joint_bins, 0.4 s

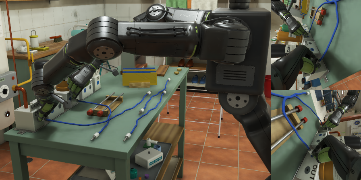R joints 99 12 -144 57 16 25 50, 666 -60 59, 55 3 -84, -5 100 1, 0, tips 19 41 122, 17 50 124, 6 45 63, -10 43 56, -22 42 51. L joints 96 23 -140 55 9 30 47, 672 163 50, 56 -1 -83, 2 100 0, 1, tips 17 -34 124, 17 -56 126, 6 -45 63, -10 -43 56, -22 -42 51. Torso joints 434. Base. Camera 13 1056 474, 30 -91 -29, -95 -31 -1

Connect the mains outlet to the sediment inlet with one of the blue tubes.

123 126 131 116 120 134 134 0 124 103 143 122 153 145 128 128 136 128 126 136 128 127 134 127 127 128 125 128 130 128 0 128 128 128 128 128 128 128 128 128 128 128 128 128 128 128 129 128 128 128
